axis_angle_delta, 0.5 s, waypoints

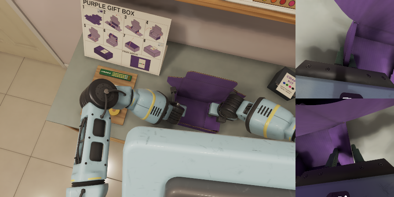R 518 -98 51, 7 -1 -100, 1 -100 1, 41. L 527 107 21, 46 1 -89, 3 -100 0, 9. Base. Camera 214 151 977, 31 8 -95, 27 -96 0

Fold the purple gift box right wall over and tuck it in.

right position: 1.7 -1.0 -1.6; rotation: 0.00 -1.00 0.00 18.3; gripper: 4.0
left position: 0.0 0.1 -0.8; rotation: 0.60 -0.55 0.58 0.7; gripper: 0.7
base: 0.0 0.0 0.0
